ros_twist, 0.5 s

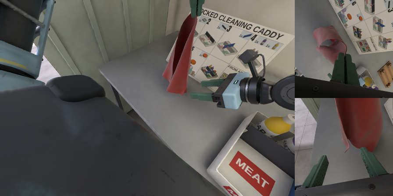R 488 74 975, 4 78 -62, 100 -6 -1, 65. L 532 182 1171, 41 -7 -91, 54 -78 31, 2. Base. Head 40 54. Camera 176 48 1280, 45 38 -81, 65 -76 0

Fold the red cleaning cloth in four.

right_twist: {linear: {x: 0.013, y: 0.067, z: -0.083}, angular: {x: 0.41, y: -0.01, z: 0.15}}
right_gripper: {position: 0.065}
left_twist: {linear: {x: 0.000, y: 0.000, z: 0.000}, angular: {x: 0.00, y: 0.00, z: 0.00}}
left_gripper: {position: 0.000}
cmd_vel: {linear: {x: 0.000, y: 0.000}, angular: {z: 0.000}}
head: {pan: 0.00, tilt: 0.00}
